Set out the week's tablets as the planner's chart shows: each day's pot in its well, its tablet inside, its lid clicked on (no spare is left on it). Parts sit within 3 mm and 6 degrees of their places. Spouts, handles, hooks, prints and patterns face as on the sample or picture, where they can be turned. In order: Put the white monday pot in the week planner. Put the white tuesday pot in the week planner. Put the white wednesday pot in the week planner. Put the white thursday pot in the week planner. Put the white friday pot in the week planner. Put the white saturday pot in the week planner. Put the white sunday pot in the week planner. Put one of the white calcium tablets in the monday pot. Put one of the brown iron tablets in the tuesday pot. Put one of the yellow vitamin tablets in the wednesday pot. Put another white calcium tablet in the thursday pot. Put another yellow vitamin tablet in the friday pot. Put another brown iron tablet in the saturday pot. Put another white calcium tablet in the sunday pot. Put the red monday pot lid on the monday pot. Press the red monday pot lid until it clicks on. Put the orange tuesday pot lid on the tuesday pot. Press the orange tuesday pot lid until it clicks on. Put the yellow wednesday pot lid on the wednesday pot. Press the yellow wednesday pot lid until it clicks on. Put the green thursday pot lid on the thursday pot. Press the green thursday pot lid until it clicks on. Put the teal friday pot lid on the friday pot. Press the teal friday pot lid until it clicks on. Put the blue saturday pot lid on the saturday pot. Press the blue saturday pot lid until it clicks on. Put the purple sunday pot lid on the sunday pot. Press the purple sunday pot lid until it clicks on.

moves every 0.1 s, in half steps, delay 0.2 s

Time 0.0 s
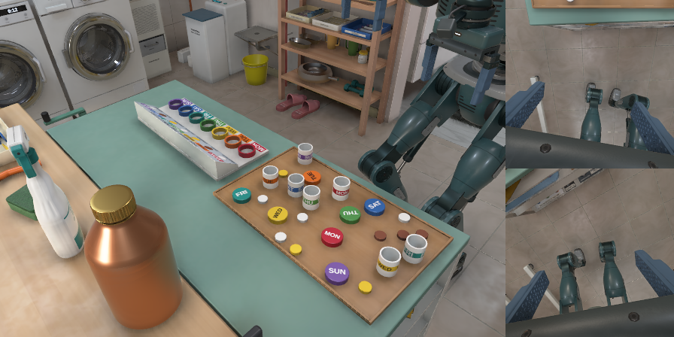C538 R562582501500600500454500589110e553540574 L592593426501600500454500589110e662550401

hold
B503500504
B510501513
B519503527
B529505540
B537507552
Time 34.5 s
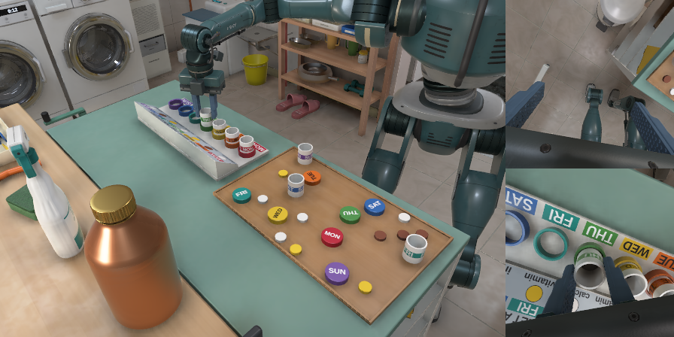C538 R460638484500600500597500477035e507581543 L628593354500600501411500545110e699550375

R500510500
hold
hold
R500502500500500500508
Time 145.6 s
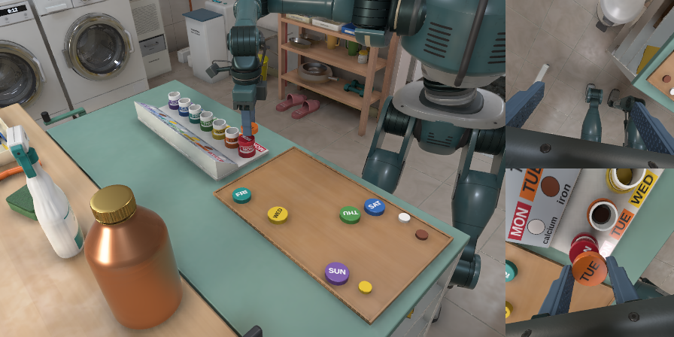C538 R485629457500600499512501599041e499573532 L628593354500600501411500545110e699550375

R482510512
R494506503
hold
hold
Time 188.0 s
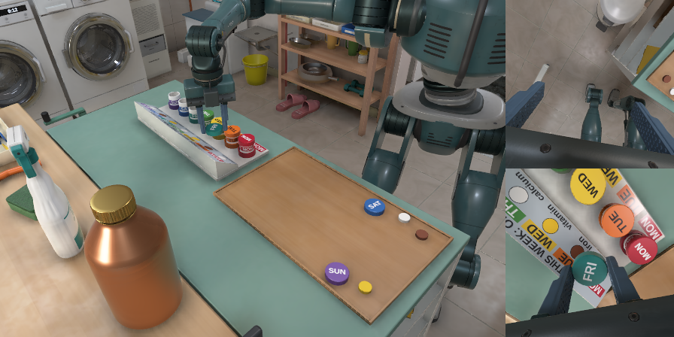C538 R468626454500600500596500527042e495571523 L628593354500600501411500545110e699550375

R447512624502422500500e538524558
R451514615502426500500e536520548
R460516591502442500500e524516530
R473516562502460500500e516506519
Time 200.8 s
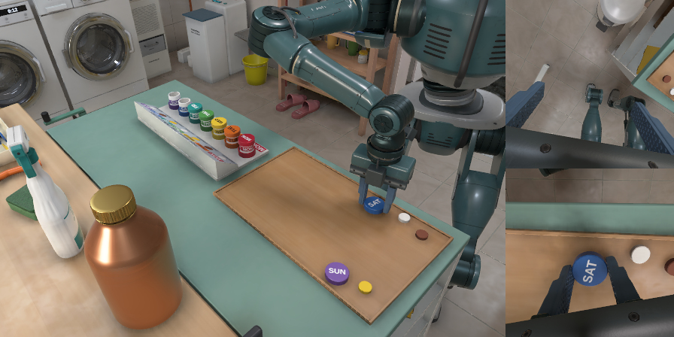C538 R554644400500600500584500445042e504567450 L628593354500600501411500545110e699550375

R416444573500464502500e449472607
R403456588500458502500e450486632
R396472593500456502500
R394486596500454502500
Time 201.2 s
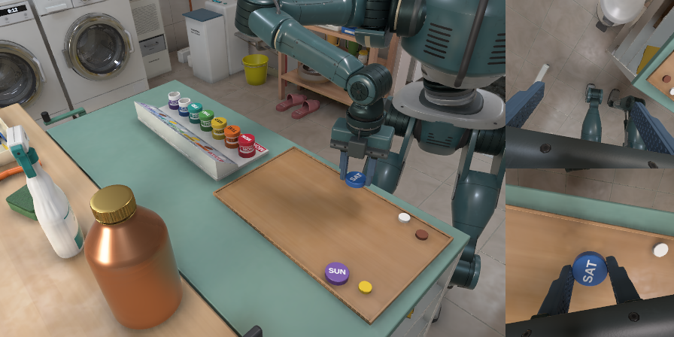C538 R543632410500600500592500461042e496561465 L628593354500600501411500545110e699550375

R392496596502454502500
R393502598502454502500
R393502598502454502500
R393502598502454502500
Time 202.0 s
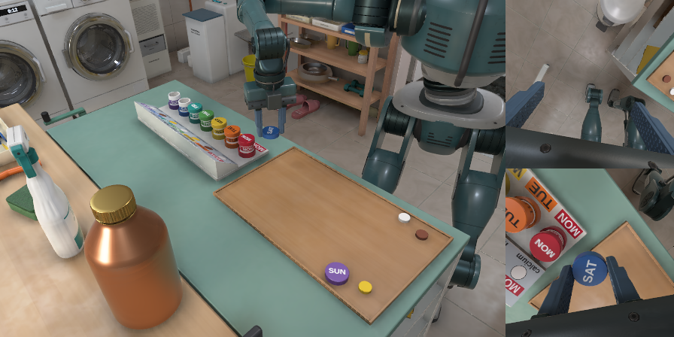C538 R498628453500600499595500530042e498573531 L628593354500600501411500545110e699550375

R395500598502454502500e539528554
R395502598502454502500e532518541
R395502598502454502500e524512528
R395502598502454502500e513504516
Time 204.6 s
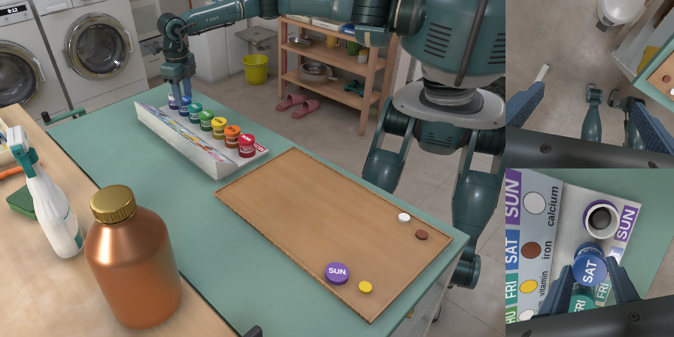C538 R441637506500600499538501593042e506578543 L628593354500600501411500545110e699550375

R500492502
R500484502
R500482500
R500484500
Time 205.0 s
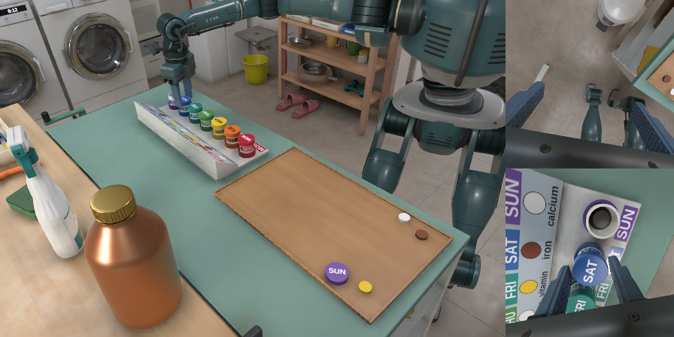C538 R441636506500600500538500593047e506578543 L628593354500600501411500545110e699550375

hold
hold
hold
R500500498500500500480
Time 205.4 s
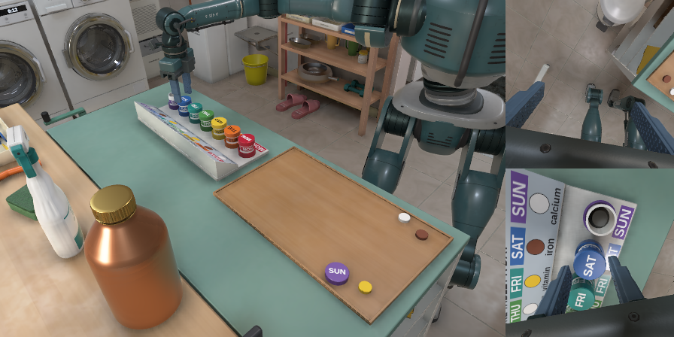C538 R441633506500600500538500593047e506577543 L628593354500600501411500545110e699550375

R500498498
hold
hold
hold
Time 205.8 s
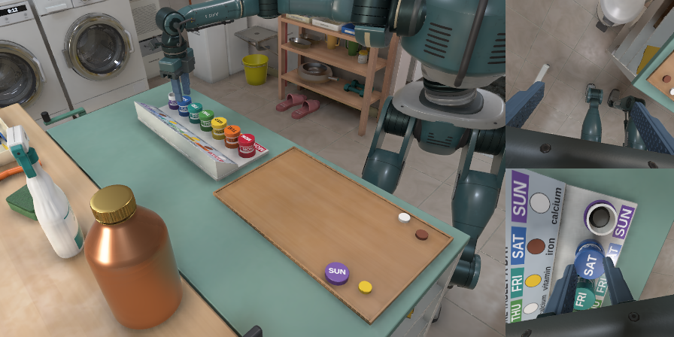C538 R441633506500600500538500593027e506577543 L628593354500600501411500545110e699550375

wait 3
R500508502
R502516502
R502524502e502508502
R500528502
R500538502
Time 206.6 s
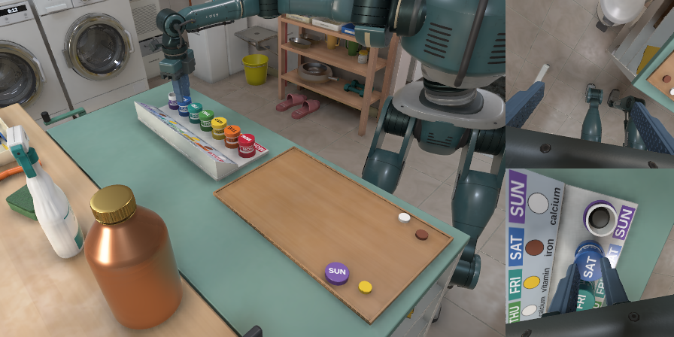C538 R441634506500600500538500593027e506577543 L628593354500600501411500545110e699550375

R500546502500500498500
R500546502
R501548504
hold
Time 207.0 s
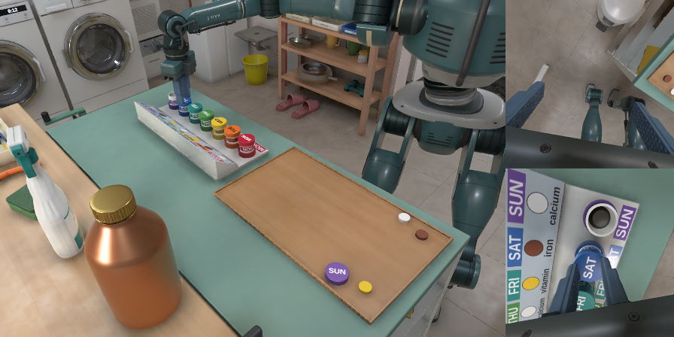C538 R441635506498600500538501593027e506578543 L629593354500600501411499545110e699550375

R501546504
R500534502
R500520502
R500506502
R500496502
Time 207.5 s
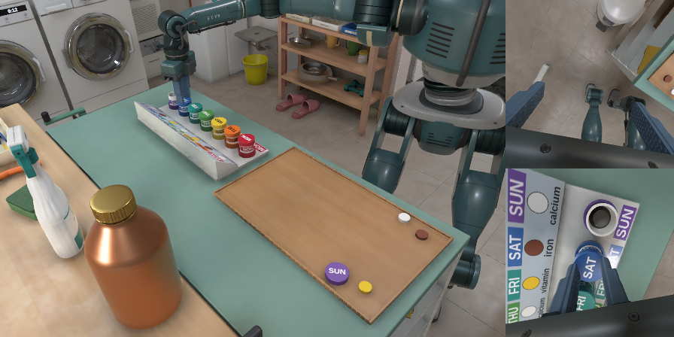C538 R441635506499600500538500593027e506578543 L628594354500600501411500545110e699550375

R500492502
R500490500500500500521
hold
hold
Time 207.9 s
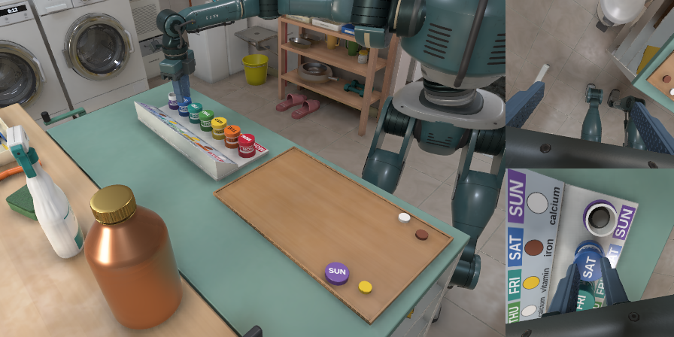C538 R441634506500600500538500593027e506578543 L628593354500600501411500545110e699550375

hold
R500502500
R500512500
R500522500
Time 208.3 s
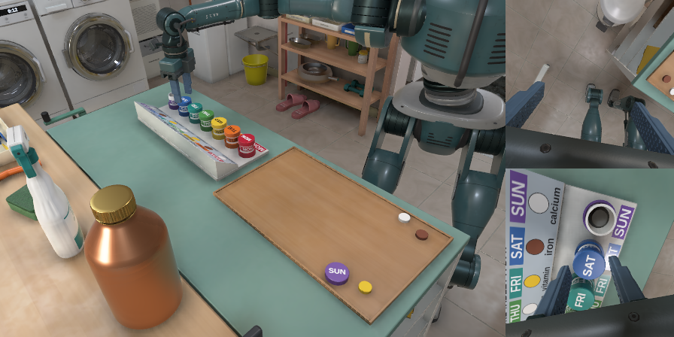C538 R441633506500600500538500593048e506578543 L628593354500600501411500545110e699550375

R500518500
R500510500
hold
hold
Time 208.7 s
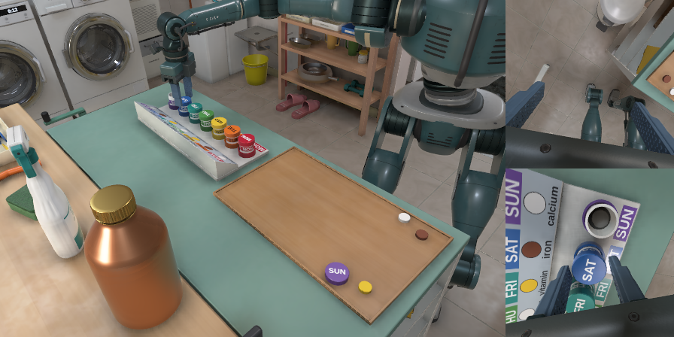C538 R441636506500600500538500593048e506577543 L628593354500600501411500545110e699550375

R500500500500500500492
hold
hold
hold
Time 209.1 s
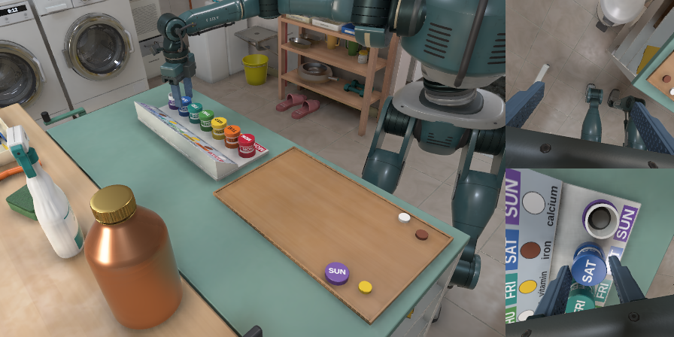C538 R441637506500600500538500593042e506577543 L628593354500600501411500545110e699550375

hold
R500496500
R500492500
R500490500
R500490500
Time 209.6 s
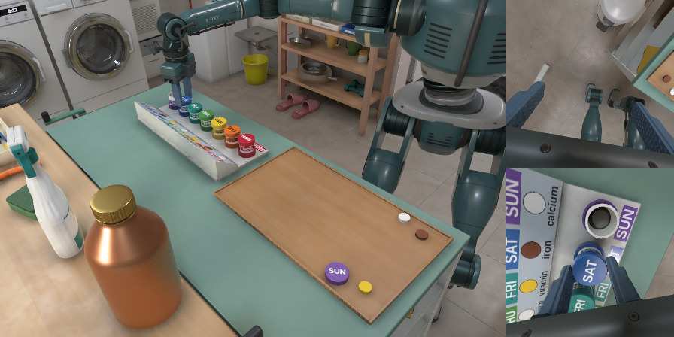C538 R441636506500600500538500593042e506577543 L628593354500600501411500545110e699550375

R500494500
hold
hold
hold
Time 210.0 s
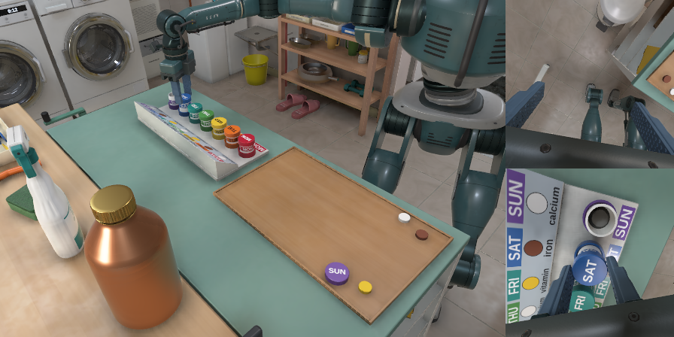C538 R441635506500600500538500593042e506577543 L628593354500600501411500545110e699550375

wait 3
R500508500e500510498
R500514500e500510498
R500514500e500502500
R500510500500500500505
hold
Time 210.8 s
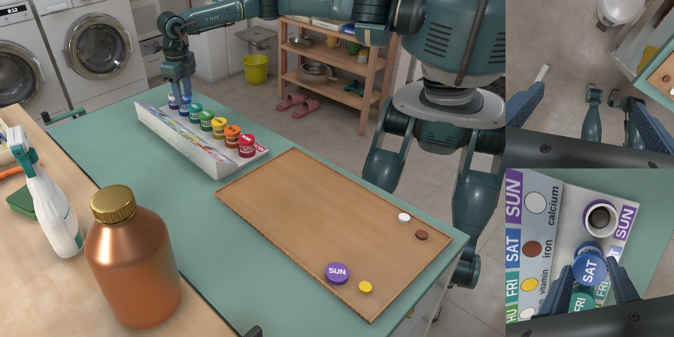C538 R441636506500600500538500593042e506579543 L628593354500600501411500545110e699549375

hold
hold
hold
R500492500
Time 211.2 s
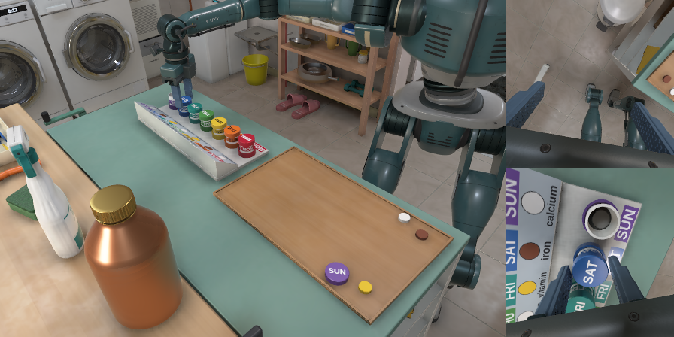C538 R441637506500600500538500593047e506578543 L628593354500600501411500545110e699550375

R502482498
R506472491
R514466477500500500509
R529466450
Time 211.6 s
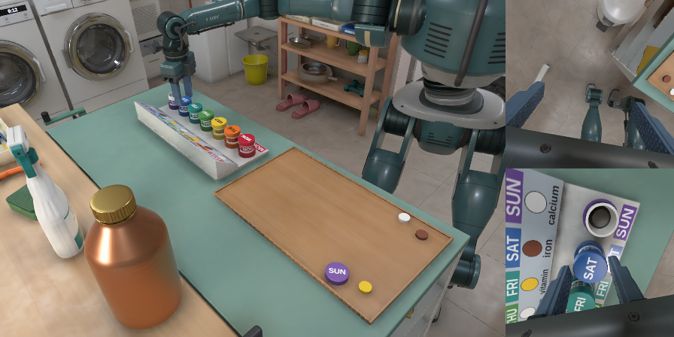C538 R442634505500600500538500593047e506578543 L628593354500600501411500545110e699550375

R546472420
R560484397e486498482
R567494383500498500500
R570498377
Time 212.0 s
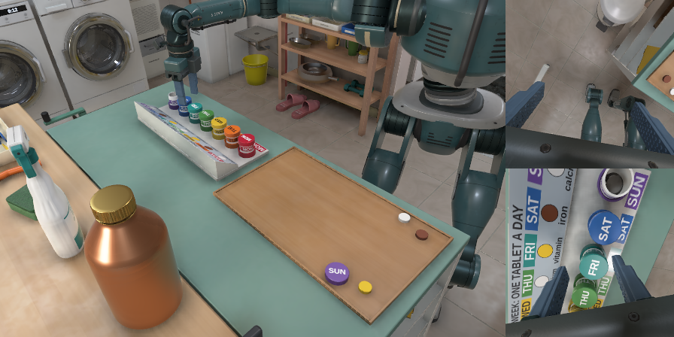C538 R449628493500600500538500593056e506577542 L628593354500600501411500545110e699550375

R572500376
R572500378
R572500376498498498500
R574500376
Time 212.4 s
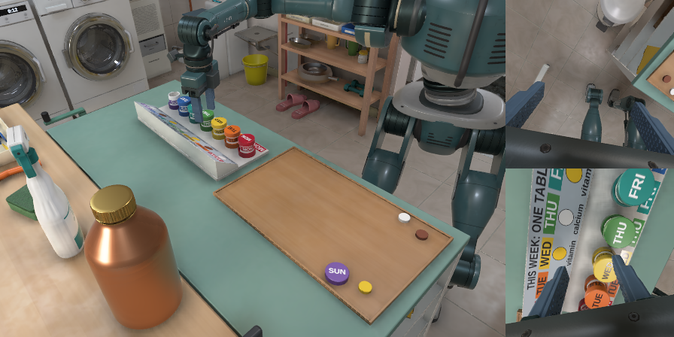C538 R463628468500600501537499593056e500574534 L628593354500600501411500545110e699550375

R572500376
R572500378498498500500e473470401
R572500378e479468392
R572498378498498498500e488468382
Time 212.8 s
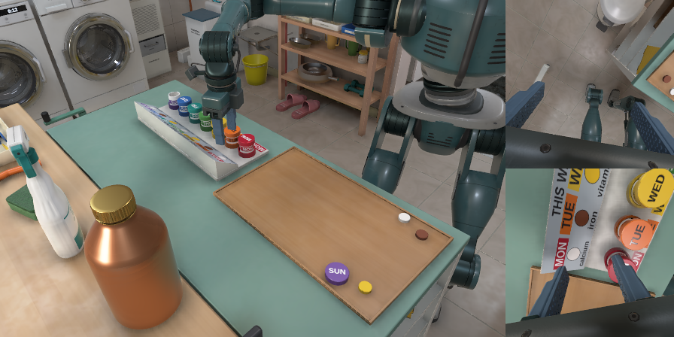C538 R478627442500600500536500593056e493570517 L628593354500600501411500545110e699550375

R574500378
R574498378
R574500378
R574506378500498498500
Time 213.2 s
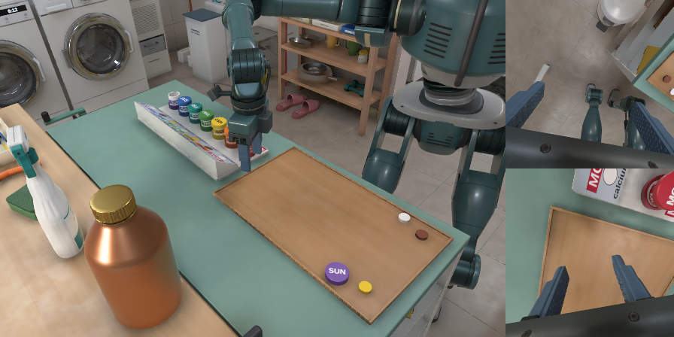C538 R493627416500600500535500594056e490563493 L628593354500600501411500545110e699550375

R575512380
R575520380
R573528380498498500500
R571534380
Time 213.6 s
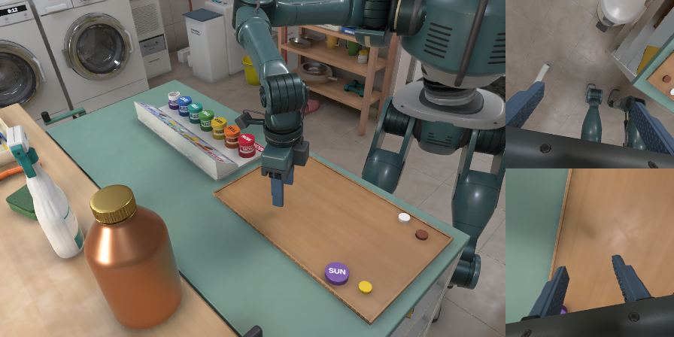C538 R508628390500600501535499594056e495562466 L628593354500600501411500545110e699550375

R569536385
R559534405500498500500
R543532427
R522524457
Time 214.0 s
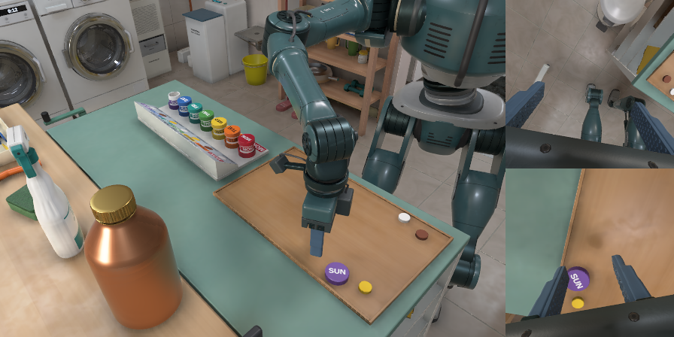C538 R524636363500600501534499594056e516570436 L628593354500600501411500545110e699550375

R508516480
R501508494498500500500
hold
hold
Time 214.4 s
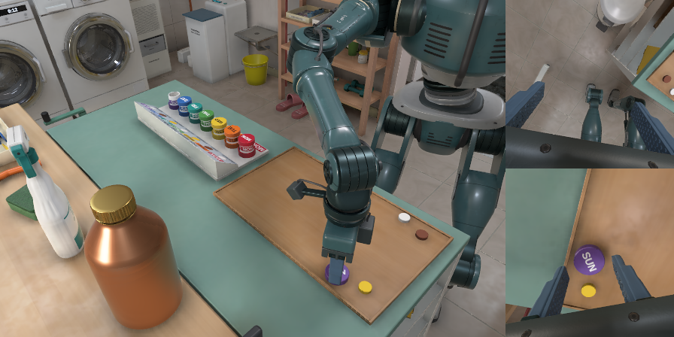C538 R528639357500600500533500594056e523573431 L628593354500600501411500545110e699550375

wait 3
R498498500
hold
R498498500
hold
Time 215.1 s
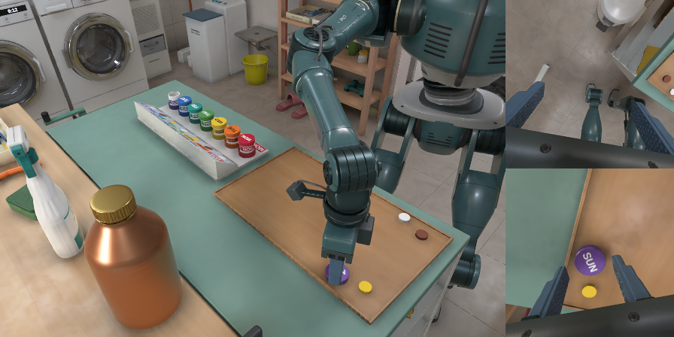C538 R527639357500600500533500594056e523573431 L628593354500600501411500545110e699550375

hold
R500508500
R500516500
R502522502
R502522502
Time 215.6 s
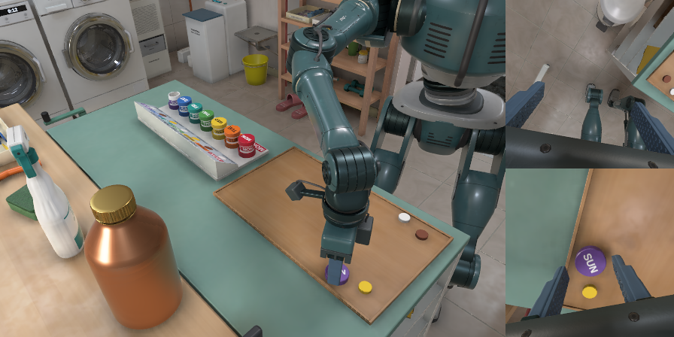C538 R527640357500600500533500594056e523573431 L628593354500600501411500545110e699550375

R500518502
R500512500
hold
hold
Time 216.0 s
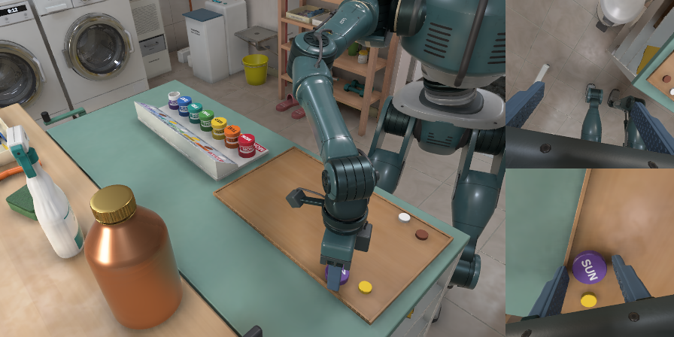C538 R527644357500600500533500594056e523575431 L628593354500600501411500545110e699550375

R500500500500500500484
hold
hold
hold
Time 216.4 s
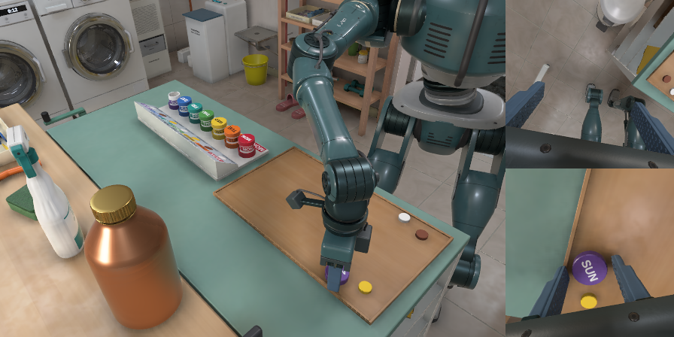C538 R527644357500600500533500594046e523576431 L628593354500600501411500545110e699550375

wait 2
R498488500
R495474505500504500500
R486456521500516500500e466464525
R472444544500530500500e445452543
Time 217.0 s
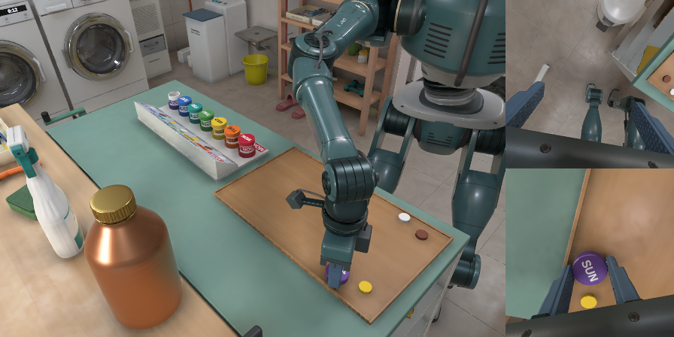C538 R527644357500600500533500594042e523575431 L628593354500600501411500545110e699550375

R452436570500550500500
R439438595500566500500
R429448609500576500500
R427464616502580500500
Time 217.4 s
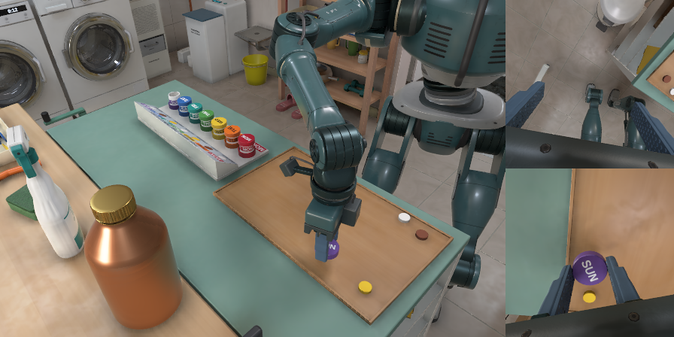C538 R522633366500600500552500585042e513566439 L628593354500600501411500545110e699550375

R425482618502582500500
R425494618502584502500e451488617
R425500618502584502500e462494619
R425500618502582500500e471504624
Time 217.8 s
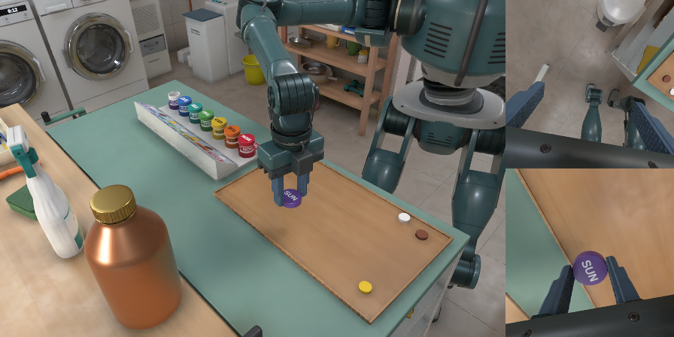C538 R507625390500600499590500543042e497560464 L628593354500600501411500545110e699550375

R423502621500582500500e481512622
R423502621500582502500
R427500618502582502500
R425500618502582500500
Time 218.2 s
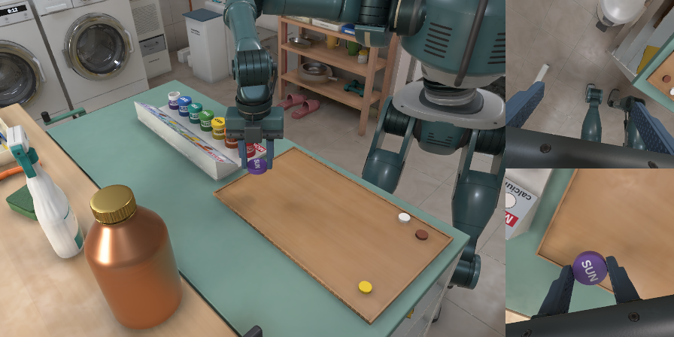C538 R492625416500600499599500484042e490561490 L628593354500600501411500545110e699550375

R425500618500582500500
R425500620500582502500
R427500620502582502500
R427500620502582500500
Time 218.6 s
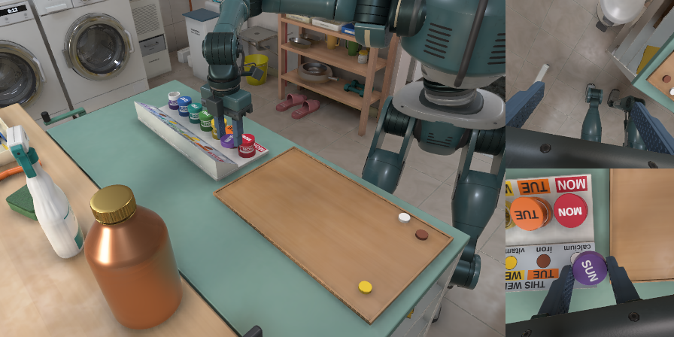C538 R477626441500600499572499431042e492567514 L628593354500600501411500545110e699550375

R427500620500582500500
R427500620500582502500
R427500618502580502500e529528543
R427502618502580502500
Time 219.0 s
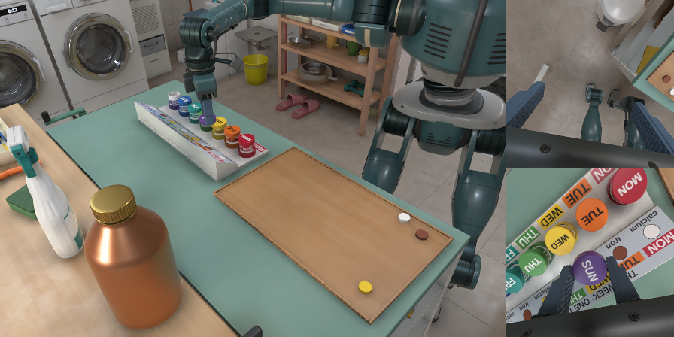C538 R462626466500600499520499402042e498574531 L628593354500600501411500545110e699550375

R429506618500580500500
R429510620500582500500
R430512613500578502500
R435514604500572502500e497504496
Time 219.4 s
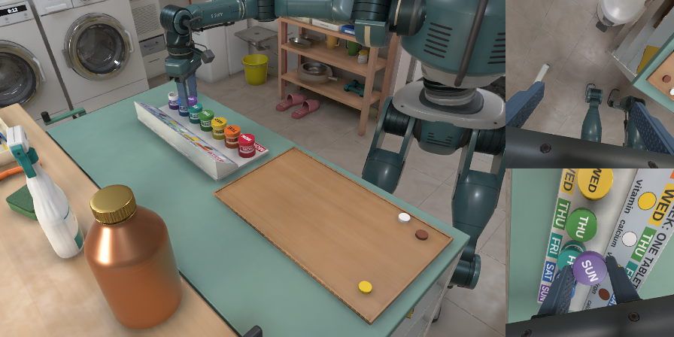C538 R447627491501600499462500408042e504579539 L628593354500600501411500545110e699550375

R446514582502558502500
R462514556502540502500
R479510528502520502500
R492506510500508502500
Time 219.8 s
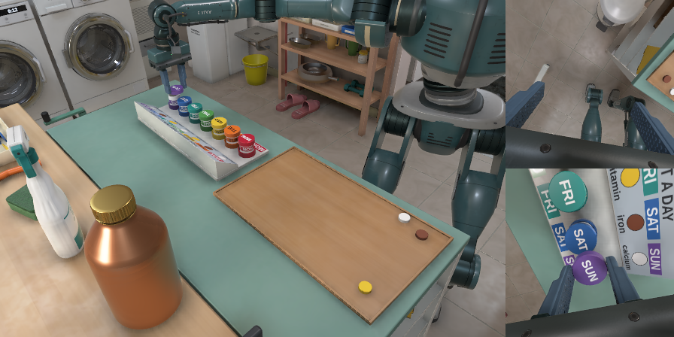C538 R434630513501600499420500439042e504579539 L628593354500600501411500545110e699550375

R496502501
hold
R500500498
hold
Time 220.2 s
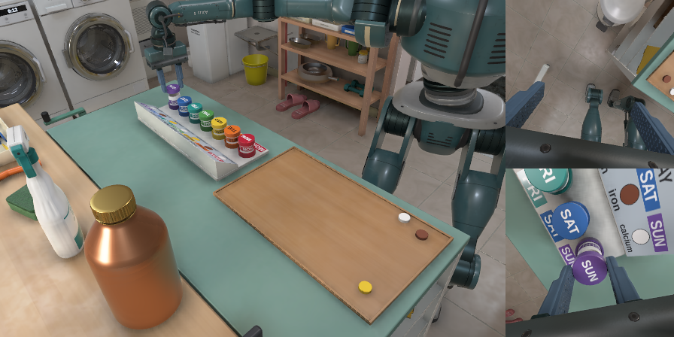C538 R432632517500600500415500448042e503578539 L628593354500600501411500545110e699550375

R500502500
R500508500
R502514498
R502516498
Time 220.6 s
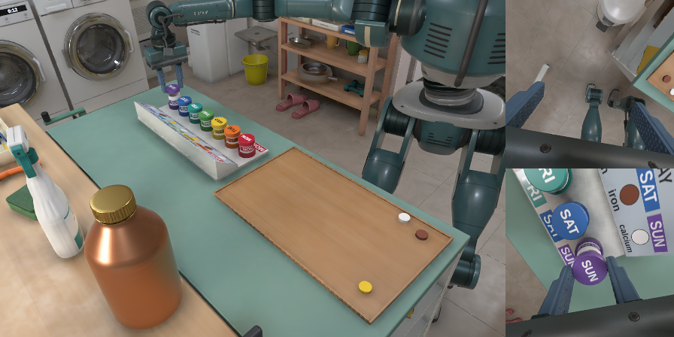C538 R432632517500600500415500447042e503578539 L628593354500600501411500545110e699550375

R502516500
R500514500
R500510500
R500506500
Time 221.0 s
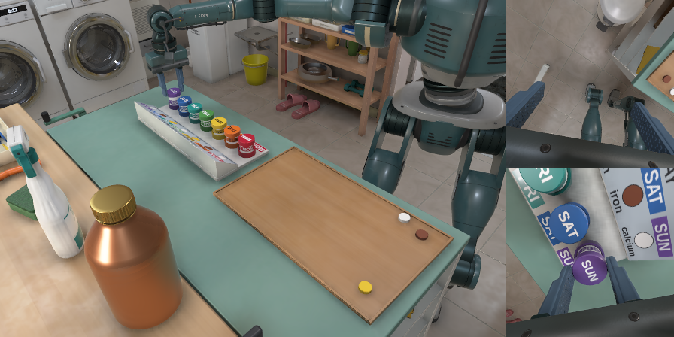C538 R432635517500600500415500447042e503579539 L628593354500600501411500545110e699550375

R500502500500502500506
R500502500
R500502500500500500500
hold
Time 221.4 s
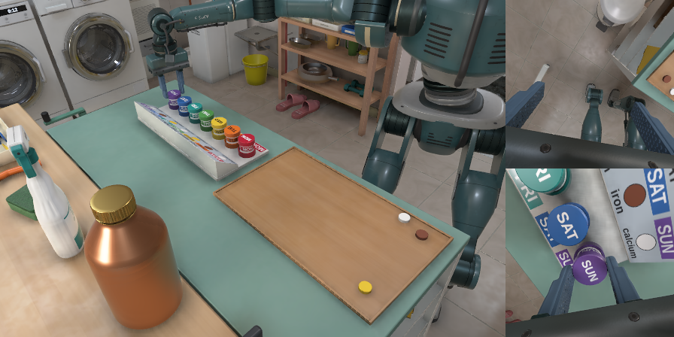C538 R432636517500600500415500448042e503579539 L628593354500600501411500545110e699550375

hold
R500494500
R500488500
R500484500
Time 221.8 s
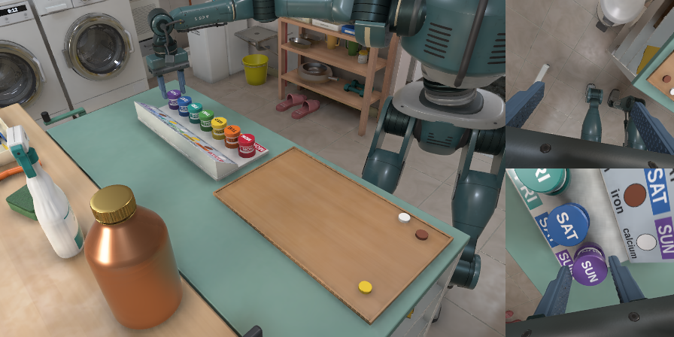C538 R432637517500600500415500448048e503579539 L628593354500600501411500545110e699550375

R500486500500500500479
R500490500
hold
hold
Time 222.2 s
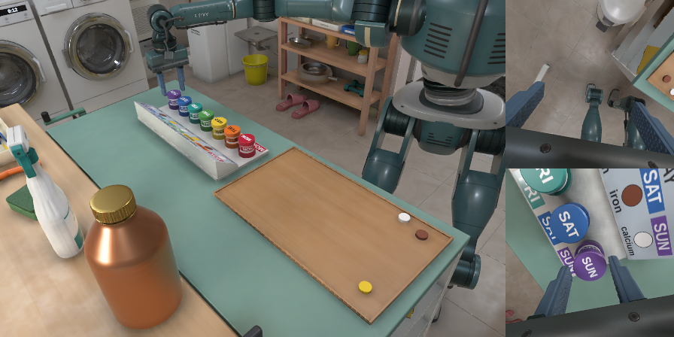C538 R432634517500600500415500448043e503578539 L628593354500600501411500545110e699550375

hold
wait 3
R502500500
hold
hold
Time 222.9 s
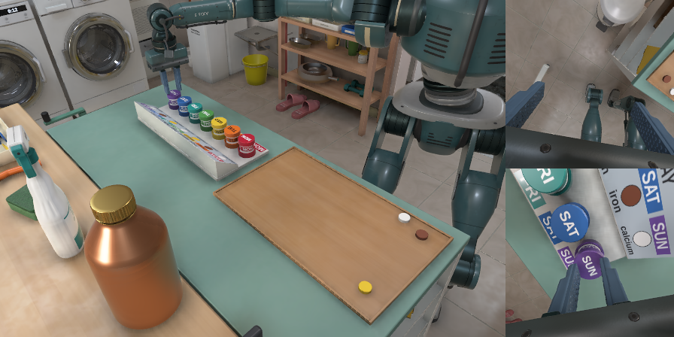C538 R432633517500600500415500448027e503578539 L628593354500600501411500545110e699550375

hold
R498508502
R498516502
R498524502
R498528500
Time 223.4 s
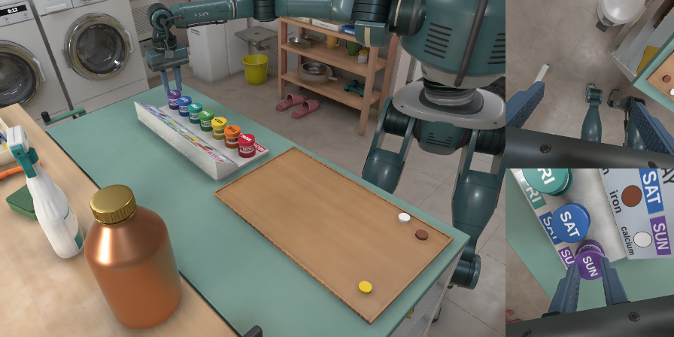C538 R432634517500600500415500448027e503578539 L628593354500600501411500545110e699550375

R498538502
R498546502
R498548502e498510498
Re500512500
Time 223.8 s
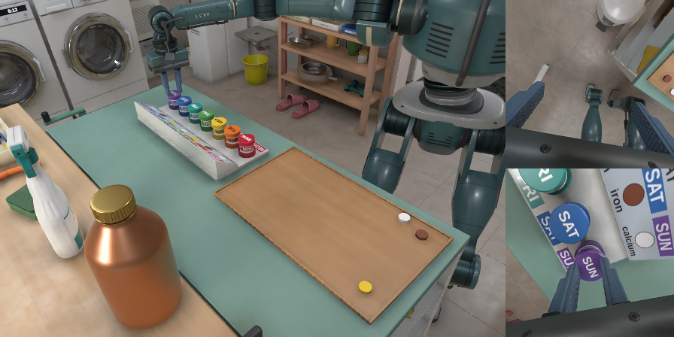C538 R432635517499600500415499448027e503578539 L628593354500600501411500545110e699550375

R498550502
R499548504
R499534504
R498520502
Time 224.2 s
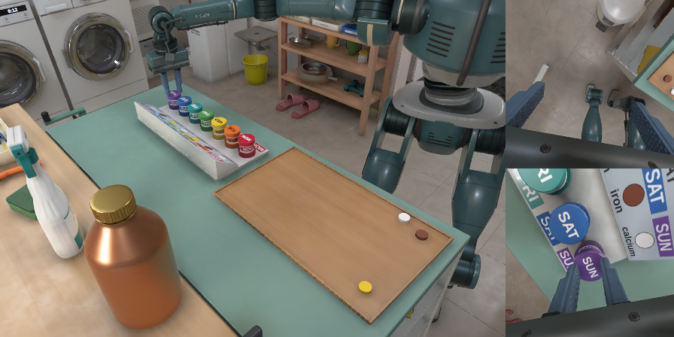C538 R432635517499600501415499448027e503578538 L629594354500600501411499545110e699549375

R498508502
R498496502
R498494500
R500492498500500500522
